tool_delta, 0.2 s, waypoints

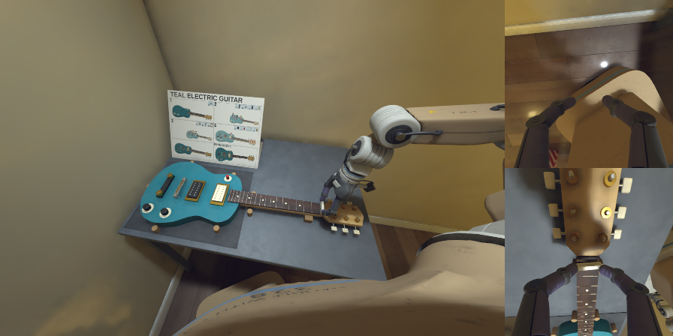R 242 510 281, -17 98 -5, -17 -8 -98, 32, tips 0 -25 146, 0 23 146. L -321 916 -164, 0 100 0, 22 0 98, 40, tips 0 28 146, 0 -28 147. Base. Head -20 49. Camera 1346, 0 75 66, 100 0 0

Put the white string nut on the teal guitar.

R501500502500502504485t500506498i500488496 L500500500500500500501t500500500i500500500 B500500500
